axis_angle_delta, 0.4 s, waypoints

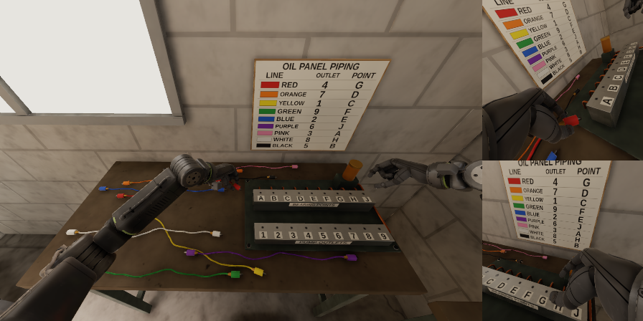R 482 -396 182, 6 60 -80, 100 -7 3, 16, tips 13 19 105, 13 59 105, 5 37 63, -8 34 56, -18 33 50. L 534 24 97, -1 -33 -94, -84 51 -17, 4, tips 14 -28 105, 13 -52 106, 6 -37 55, -8 -35 49, -18 -34 45. Base. Head 0 42. Camera 137 -1 571, 74 0 -67, 0 -100 0

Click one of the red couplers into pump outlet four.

right position: 0.0 0.0 0.0; rotation: -0.92 0.40 0.02 0.1; gripper: 1.6; thumb: 0.0 0.0 0.0; index: 0.0 0.0 0.0; middle: 0.0 0.0 0.0; ring: 0.0 0.1 0.0; little: 0.0 0.1 0.0
left position: -1.7 -5.7 2.6; rotation: 0.32 -0.67 -0.67 20.5; gripper: 0.0; thumb: 0.0 -0.4 -0.1; index: 0.1 0.5 -0.1; middle: 0.0 0.0 0.0; ring: 0.0 0.0 0.0; little: 0.1 0.0 0.1
base: 0.0 0.0 0.0
